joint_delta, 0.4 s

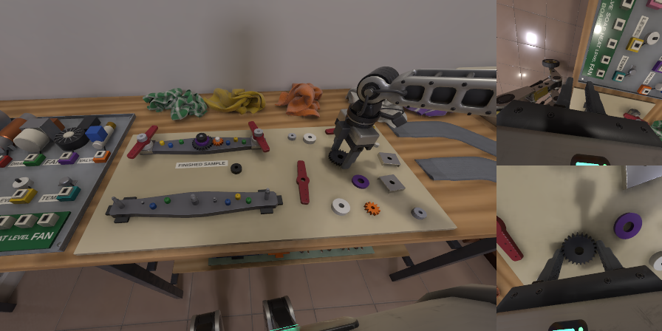R joints 95 62 -110 96 -90 74 -52, 446 -342 870, 0 0 -100, -100 7 0, 63. L joints 93 97 -79 119 -83 103 -73, 301 429 1014, 0 0 -100, 100 -10 0, 24. Torso joints 400. Base. Head -10 49. Camera 117 -13 1269, 64 -11 -76, -17 -99 0

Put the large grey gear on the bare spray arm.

R572486511561533563558490 L499500499500499499499500 B500500500 E500500
